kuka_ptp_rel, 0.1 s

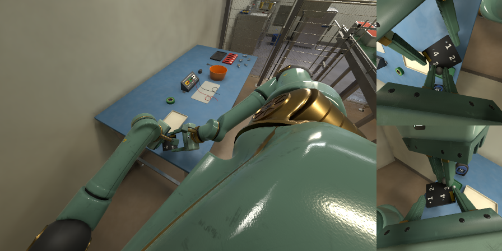R joints 29 81 -79 133 -17 -33 -117, 344 -247 105, 69 42 -59, 71 -58 40, 70. L joints 51 -17 -72 74 60 -94 110, 388 -225 115, 23 -36 -90, -3 93 -38, 17. Torso joints 424. Camera 89 -58 606, 41 -48 -78, -75 -66 0

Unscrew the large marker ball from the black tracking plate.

R: GRIP(59.6)
L: PTP_REL {A1 -0.06, A2 -0.03, A3 0.04, A4 -0.06, A5 -0.13, A6 0.14, A7 0.20}
L: GRIP(28.2)
